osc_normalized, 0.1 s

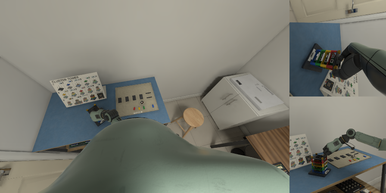R 495 303 156, 71 14 -69, -20 98 0, 11, tips 19 35 149, 21 78 150, 8 52 90, -13 49 80. Base. Camera 97 -14 941, 52 -11 -85, -20 -98 0

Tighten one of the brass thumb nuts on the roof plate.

[0.012, 0.000, 0.000, 0.000, 0.000, 0.042, 0.80, 0.000, 0.000, 0.000, 0.000, 0.000, 0.000, 0.000, 0.000, 0.000, 0.000, 0.000, 0.000, 0.000, 0.000, 0.000]
